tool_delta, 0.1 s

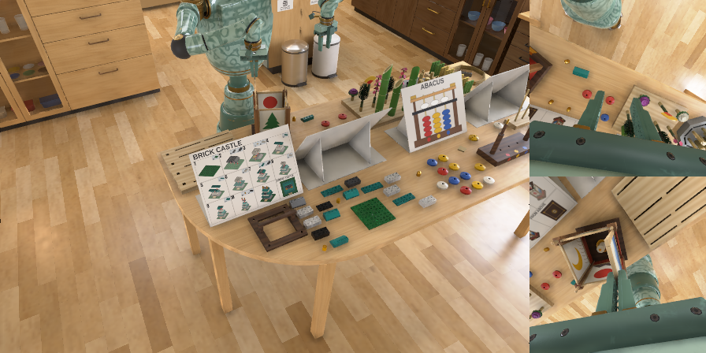R -62 837 1516, 0 100 1, -100 0 -6, 4. L 275 879 1843, 0 100 0, 80 0 59, 40. Base. Camera 1209, -1 69 72, 100 2 0

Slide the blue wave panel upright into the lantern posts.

R500501512500500500502 B500500500
